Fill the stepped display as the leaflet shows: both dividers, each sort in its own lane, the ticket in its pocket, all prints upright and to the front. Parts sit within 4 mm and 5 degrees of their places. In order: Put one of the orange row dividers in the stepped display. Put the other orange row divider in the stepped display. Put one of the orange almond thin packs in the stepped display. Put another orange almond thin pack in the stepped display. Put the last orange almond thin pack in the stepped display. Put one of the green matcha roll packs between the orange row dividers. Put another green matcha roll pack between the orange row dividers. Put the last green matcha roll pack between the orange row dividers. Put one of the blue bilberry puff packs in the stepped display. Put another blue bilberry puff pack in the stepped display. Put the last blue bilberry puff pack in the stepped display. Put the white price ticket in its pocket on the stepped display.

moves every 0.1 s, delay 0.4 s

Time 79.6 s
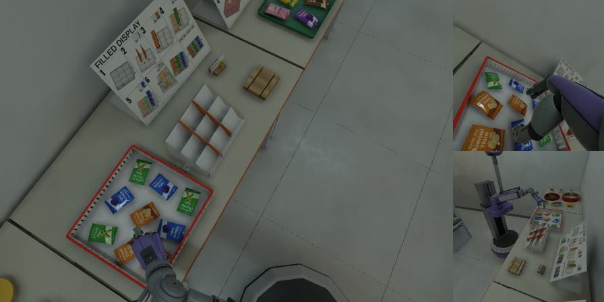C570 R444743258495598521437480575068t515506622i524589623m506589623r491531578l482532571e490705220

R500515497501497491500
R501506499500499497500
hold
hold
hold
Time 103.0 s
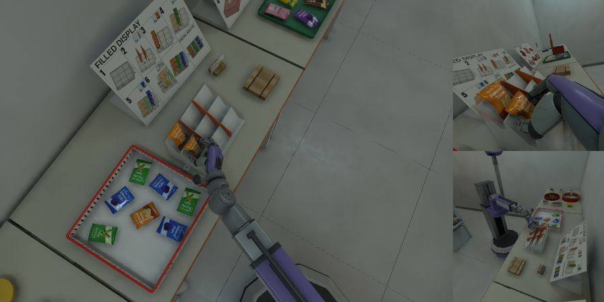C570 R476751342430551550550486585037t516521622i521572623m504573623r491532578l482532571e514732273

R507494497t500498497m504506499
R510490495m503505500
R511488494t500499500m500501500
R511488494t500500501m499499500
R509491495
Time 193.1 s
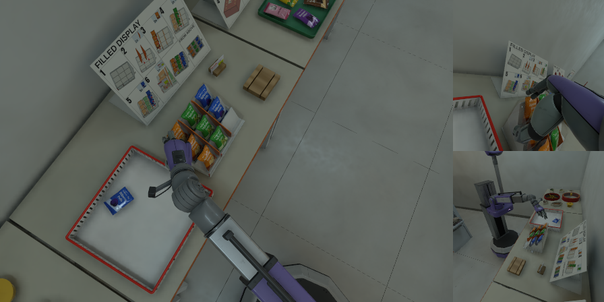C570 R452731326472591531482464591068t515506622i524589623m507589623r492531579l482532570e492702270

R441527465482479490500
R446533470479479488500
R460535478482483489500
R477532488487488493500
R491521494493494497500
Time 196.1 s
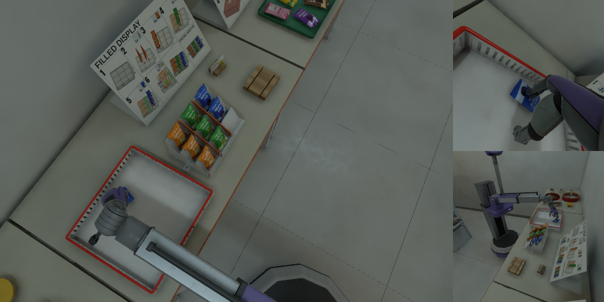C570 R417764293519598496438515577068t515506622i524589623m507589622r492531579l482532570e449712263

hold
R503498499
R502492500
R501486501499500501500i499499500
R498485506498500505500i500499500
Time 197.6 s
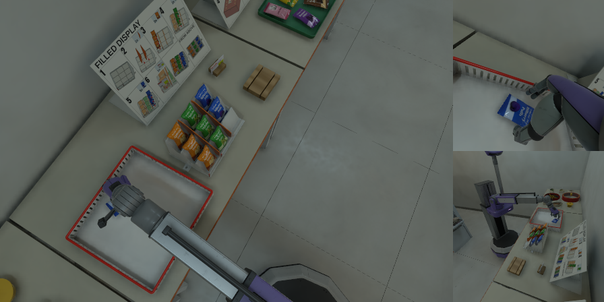C570 R414757300491598485434506575068t515506622i524589623m507589623r492531579l482532570e459709274

R501509498500499500500t500502500i500498500m500498500
R501520497500497500500t500505500i500499500r500500499
R501523497t501513499i500495501m500494500r500499497l501500498
R501519499t500501500i500498500m500499500r500500499l500501501
R501514500t500496500i500499500m500501500
R501511500
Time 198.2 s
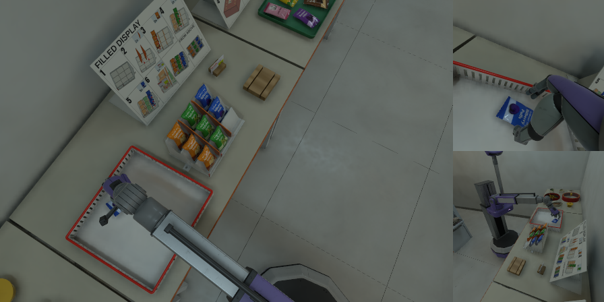C570 R413759300491598485434505575066t515507622i524588623m507588623r492531579l482532570e460713274

R502507500t500497500i500501500
hold
hold
hold
Rt502514500i497494501m497490501
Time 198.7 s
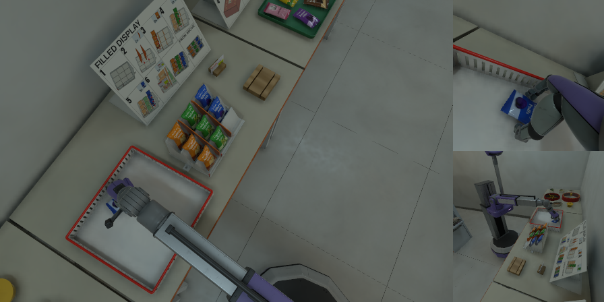C570 R413768299491598484432505573063t515508622i524586623m507587623r492531578l482532570e460719274

Rt503522499i498486500m497492500
Rt503520499i498486500m497493501
Ri499488500m498494502
Ri500492500m498494502
Rt500502500i500492499m499494501
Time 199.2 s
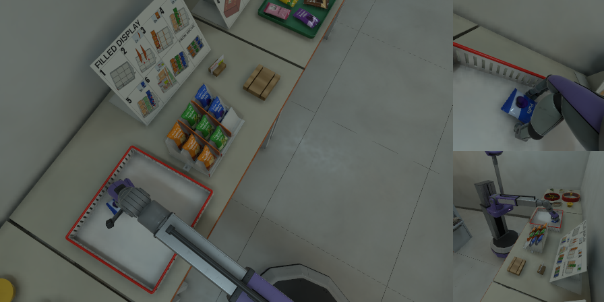C570 R413768300491598485432505573046t516519622i522581624m504581623r492531578l482532570e460719274

Rm500491500
hold
Rt500501500
hold
hold
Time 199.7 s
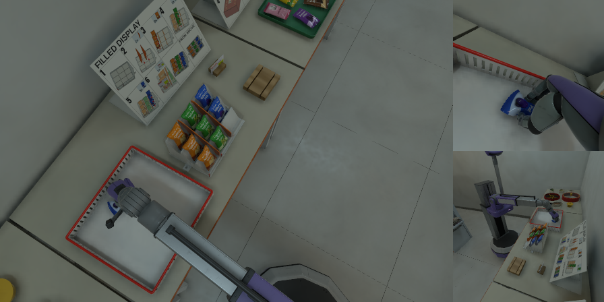C570 R413768300490598485432505573027t518529622i521567623m502574625r492531578l482532570e460719274

hold
hold
R501495499m500497500
R502489499m500495500
R504477501502497502500
R509467504507493503500i500499500
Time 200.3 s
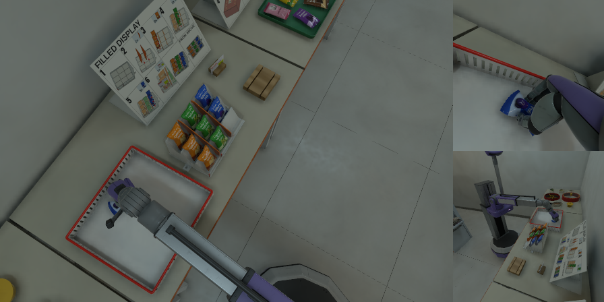C570 R413768300491598485432505573025t518528622i521566623m503570625r492531578l482532570e460719274

R522457510515486507500
R535452517522479509500
R546452524526476509500
R551456529526476507500
R555461534523476504500
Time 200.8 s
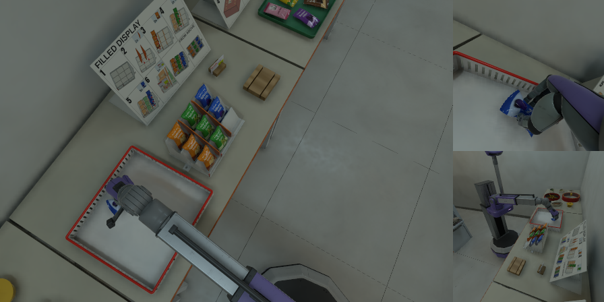C570 R417757301488599493426495567023t518528622i521566623m503566625r492531578l482532570e466711274

R556465537520476500500
R557469541518476497500
R557475543516476495500
R558482546514475493500
R558488549513475492500
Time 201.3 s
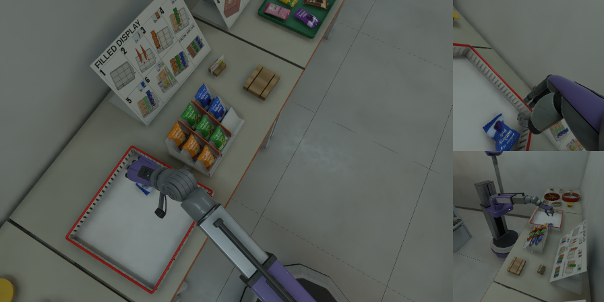C570 R440736317475594524408469525021t518529622i521565623m503565625r492531578l482532570e496702283

R557495551513474493500
R556501551514474495500
R556508552517473499500
R556512552520472503500
R554517551522472509500
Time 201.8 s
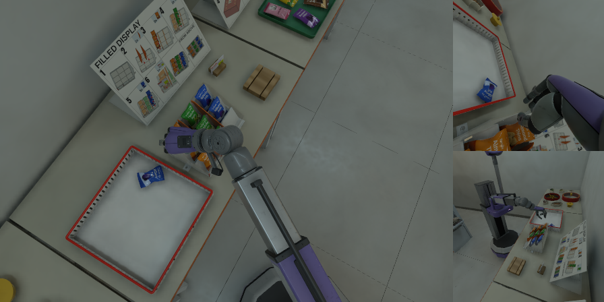C570 R467728339472589536405478478021t518529622i521565623m503565625r492531578l482532570e518694309

R552520547522472513500
R547524541523473517500
R542527534522475519500
R533529523518480516500
R523527513512487511500
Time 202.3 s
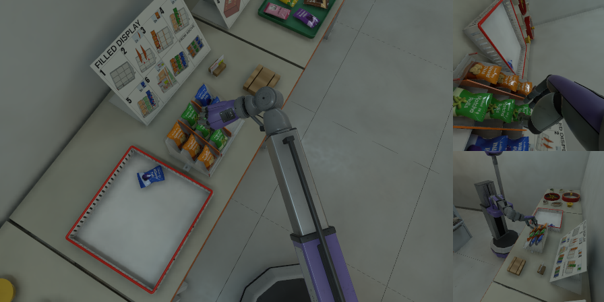C570 R492734364446571545427487433021t518529622i521565623m503565625r492531578l482532570e544703338

R511517504506494505500
R504507500
hold
R501499499500500500500
hold
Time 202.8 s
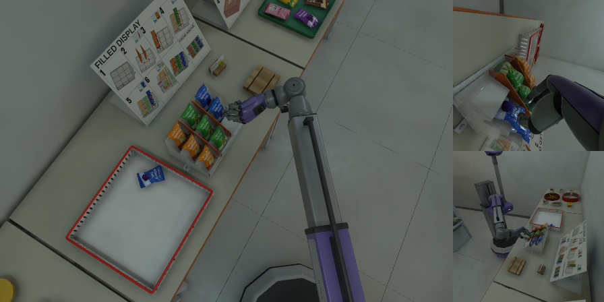C570 R505745374420544540453494412021t518529622i521565623m503565625r492531578l482533570e561722355

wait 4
R499499498
hold
hold
hold
R490495485496504497500t497500500i503501500m503501498
R479490469492508494500t497496500i503504500m503505498
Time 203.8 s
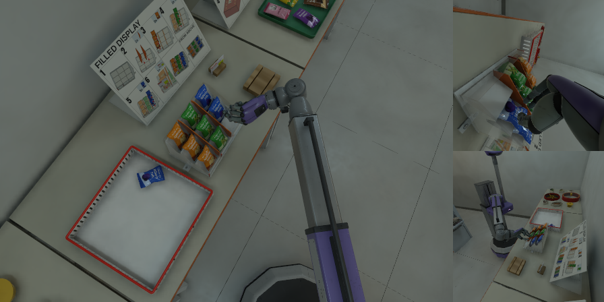C570 R505746374419544540453494412021t518529622i521565623m503565625r492531578l482533570e561723354

R467486452487513490500t498493500i502508500m503508498
R461484444483518488500t499490500i500510500m501510499
R456484439480521488500t500489500i500511500m501511500
R455485439479523489500t500488500i500511500m500511500
R454488440479523491500t500488500i500511500m500511500
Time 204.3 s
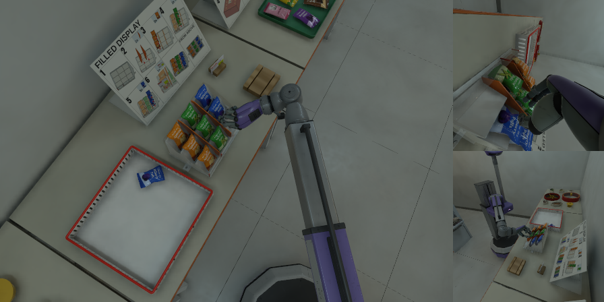C570 R498744365427553543444489418029t515526622i524569623m506570623r492531578l482533570e554718343

R453490441479524493500t500490500i500508500m500509500
R453492443480525495500i500506500
R453494444481525498500
R452495444482524501500i500501500
R450497444483524503500
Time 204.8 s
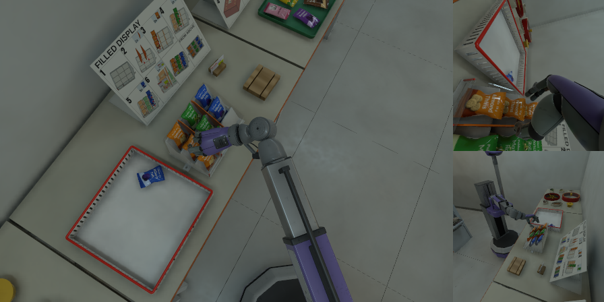C570 R477739336456579542416478451063t515509622i524586623m506587623r492531578l482533570e531707308

R450499445485524505500
R450500446486523507500
R450500448486522508500
R450501449486521508500
R451503451487520507500
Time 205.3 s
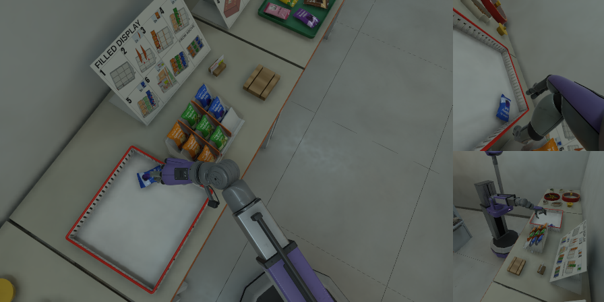C570 R453738309471590531405470497068t515506622i524589623m506589623r492531578l482533570e510704278

R451504451487519506500
R452504453486519504500
R452503454485519503500
R450504454483520500500
R448505453482522498500
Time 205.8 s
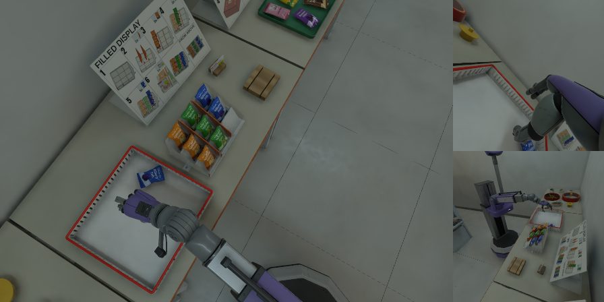C570 R429739284470593521415464538068t515506622i524589623m506589623r492531578l482533570e489707252

R447505453482524496500
R447505453483525494500
R449505455484523493500
R452505458486521493500
R460505465489517494500
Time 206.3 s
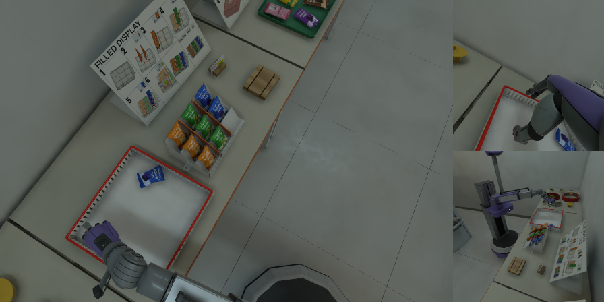C570 R404742260476597504434480573068t515506622i524589623m506589623r492531578l482533570e460704232

R469504473492512495500
R483501484
R494499493498502499500
hold
hold
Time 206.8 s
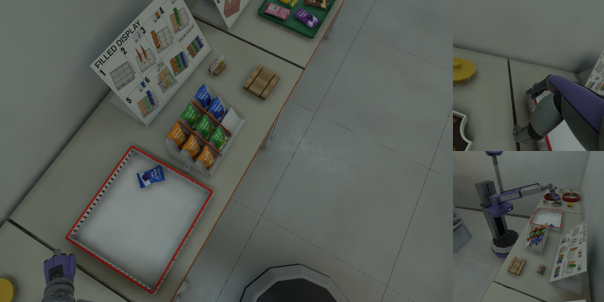C570 R382745241485598490461504592068t515506622i524589623m506589623r492531578l482533570e428700217

hold
hold
hold
R502499502
hold
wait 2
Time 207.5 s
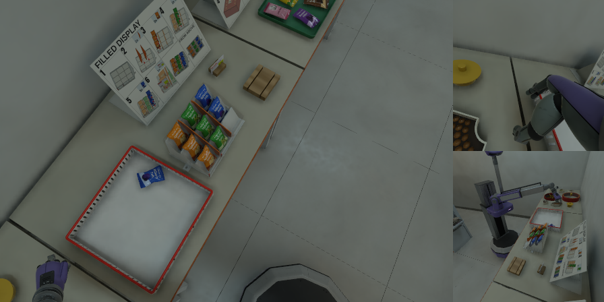C570 R380745239486598488463506593068t515506622i524589623m506589623r492531578l482533570e426699216

hold
B501496500
B504487500
B508477500
B511468500
B513460500
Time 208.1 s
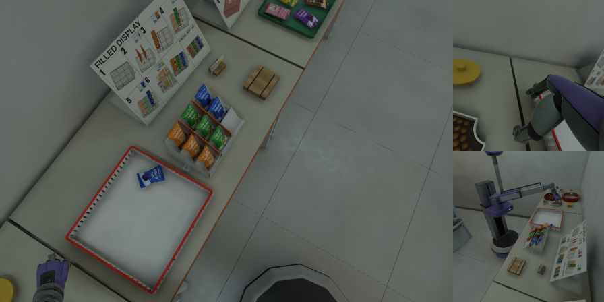C570 R381746240486598489463506593068t515506622i524589623m506589623r492531578l482533570e426699217

B516452500
B518446500
B520440500
B521437500
B522434500
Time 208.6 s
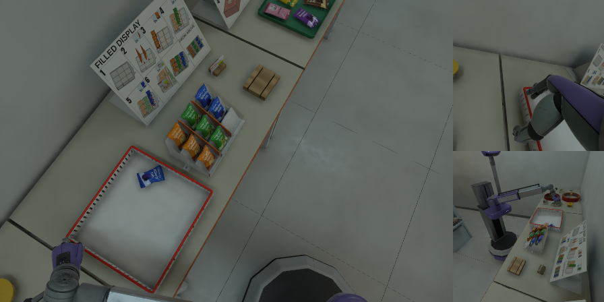C570 R392745255486598489463505593068t515506622i524589623m506589623r492531578l482533570e437699232

B523432500
B523432500
B522434500
B520438500
B519442500
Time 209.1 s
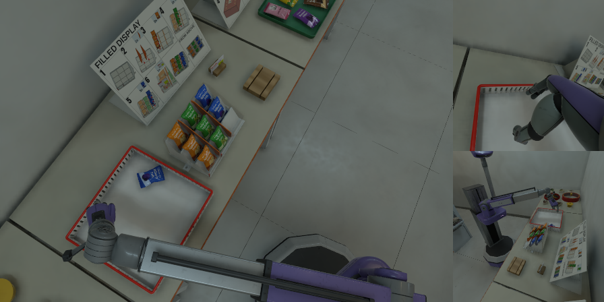C570 R411745284486598489463506593068t515506622i524589623m506589623r492531578l482533570e457699261

B517449500
B516455500
B513462500
B510471500
B506481500
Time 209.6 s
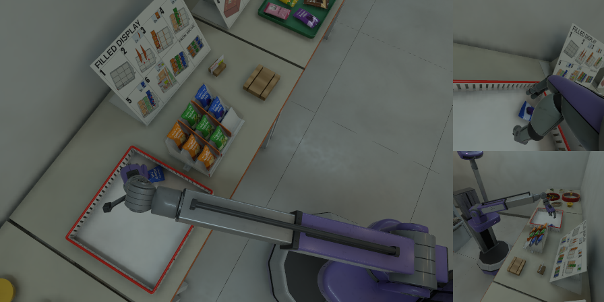C570 R430746312486598488463506593068t515506622i524589623m506589623r492531578l482533570e476699288

B503490500
hold
hold
hold
hold
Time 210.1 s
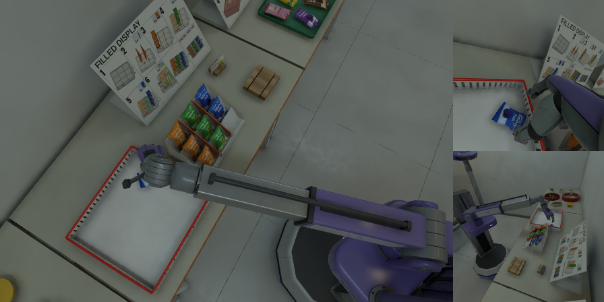C570 R439745324486598488463506593068t515506622i524589623m506589623r492531578l482533570e484699300

R498503496502500501500
R494510492503499501500
R494518493501499501500
R498520498498500500500
R501515501
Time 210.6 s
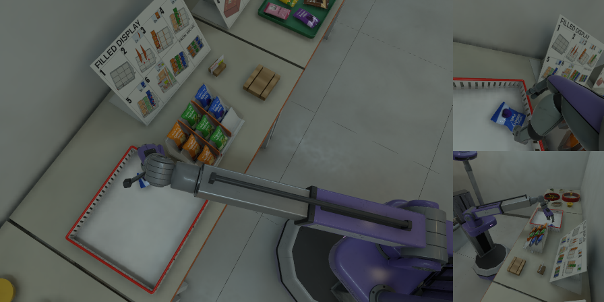C570 R438746323486598489463505593068t515506622i524589623m506589623r492531578l482533570e484700300

hold
hold
hold
hold
R502501494500500495500
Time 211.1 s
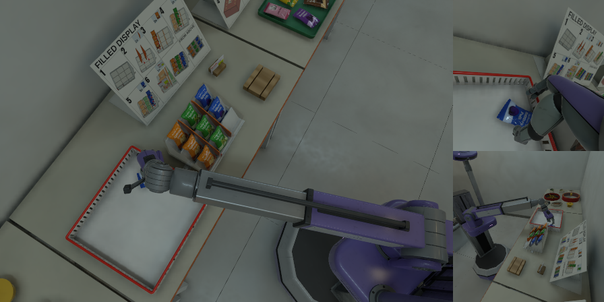C570 R436753322486598489462505592068t515506622i524589623m506589623r492531578l482533570e482706299

R503503488500500489500
R503507481501501483500
R503511479501501480500
R503517481501501482500
R503521486500501487500
R502519493500500493500
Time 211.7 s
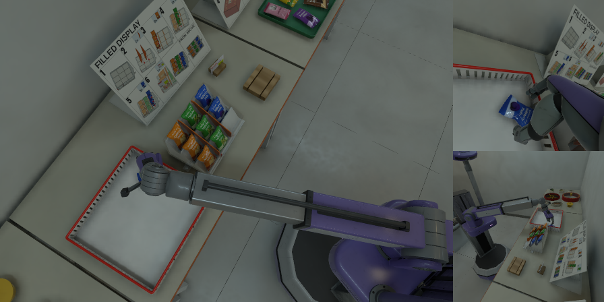C570 R437755318498599489464509593068t515506622i524589623m506589623r492531578l482533570e477706295

R501513497
R499507497
R497502494
R496499492
R496499491
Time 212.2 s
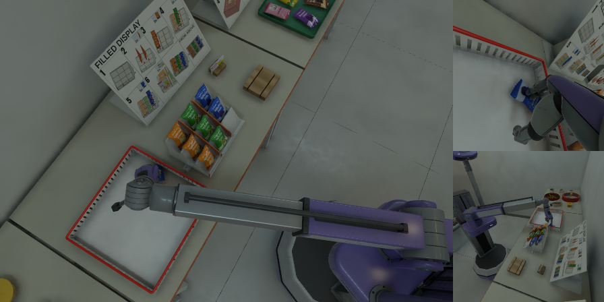C570 R439764312517598490467515593068t515506622i524589623m506589623r492531578l482533570e468712290

R496499491
R496499492
hold
R500497498
R501492500
